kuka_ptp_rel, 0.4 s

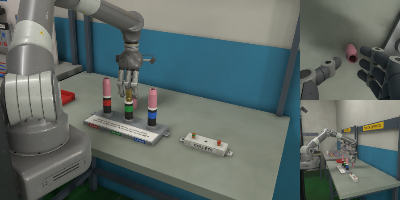R joints -58 54 -56 87 20 81 121, 611 217 75, -7 -6 -100, -87 -49 9, 39, tips 0 -31 176, 30 29 178, 0 31 178, -30 29 178. Torso joints 717. Camera -243 -601 570, 70 58 -41, 65 -76 3

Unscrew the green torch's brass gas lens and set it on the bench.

PTP_REL {A1 -5.31, A2 -9.52, A3 -7.02, A4 6.01, A5 -6.07, A6 4.31, A7 3.49}
GRIP(36.7)
SET_thumb({thumb_x 0.0, thumb_y -0.4, thumb_z 1.0})
SET_middle({middle_x 0.0, middle_y -3.3, middle_z -0.1})
